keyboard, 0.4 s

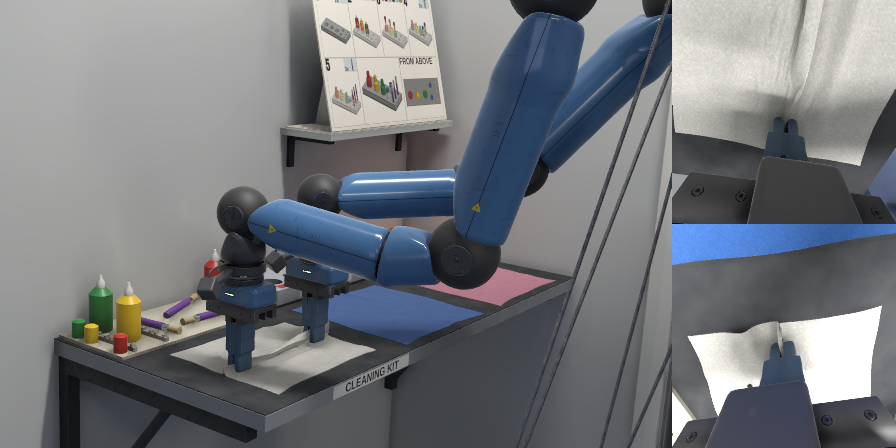R -12 503 1514, 0 100 0, 80 0 -60, 2. L -118 503 1369, 0 100 0, 80 0 -60, 2. Base. Camera 517, 1 21 98, 100 -5 0

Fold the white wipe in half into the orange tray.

R> r20 w1 x2 L> r20 x2
